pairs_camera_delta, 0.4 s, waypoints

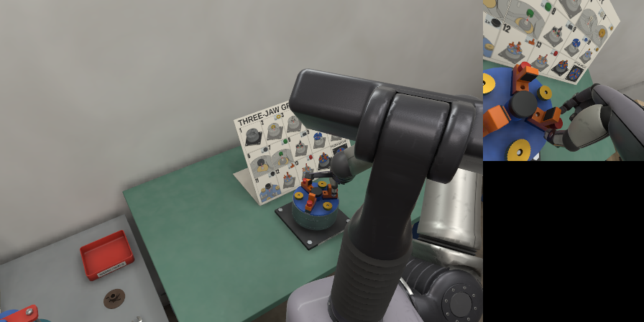R 275 82 1031, 5 77 64, 26 -63 73, 17, tips 12 19 104, 12 60 105, 5 37 61, -8 34 54. Base. Camera 1721, -5 -77 -64

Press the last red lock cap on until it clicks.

position x=+5 y=-19 z=-5 rotation rx=-0.2 ry=-0.7 rz=-0.3 grip=+1 thumb thumb_x=+0 thumb_y=-1 thumb_z=+0 index index_x=+0 index_y=+0 index_z=+0 middle middle_x=+0 middle_y=+0 middle_z=+2 ring ring_x=+0 ring_y=+0 ring_z=+0 | base forward=+0 left=+0 turn_left=+0.0
